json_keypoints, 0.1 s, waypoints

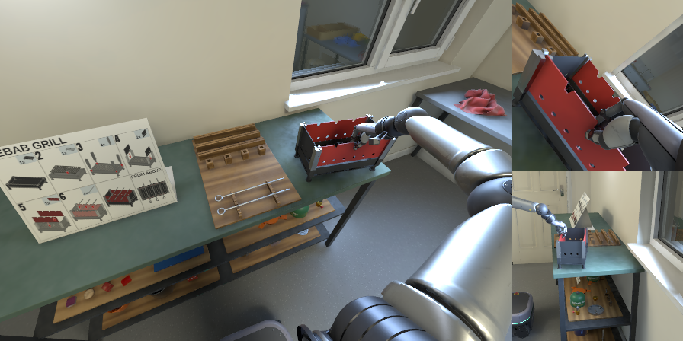R 530 -523 152, 6 4 -100, 100 0 6, 0, tips 13 34 105, 20 44 106, 5 43 105, -9 36 47. Base. Head -18 48. Camera 126 -28 622, 64 -21 -74, -31 -95 0
{"arm": {"points": [521.8, -528.2, 272.1, 519.5, -523.1, 151.8, 539.5, -523.1, 153.1], "thumb": [12.9, 33.7, 104.6], "index": [20.0, 44.4, 106.0], "middle": [5.1, 43.0, 105.1], "ring": [-9.1, 36.5, 47.1]}, "base": [0.0, 0.0, 0.000], "head": [-0.315, 0.838]}

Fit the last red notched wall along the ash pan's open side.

{"arm": {"points": [521.2, -528.6, 265.3, 519.6, -522.9, 145.1, 539.5, -522.9, 146.5], "thumb": [13.7, 48.3, 98.8], "index": [18.5, 38.2, 103.7], "middle": [4.6, 36.7, 101.8], "ring": [-8.1, 35.1, 47.4]}, "base": [-0.2, 0.1, 0.000], "head": [-0.305, 0.836]}
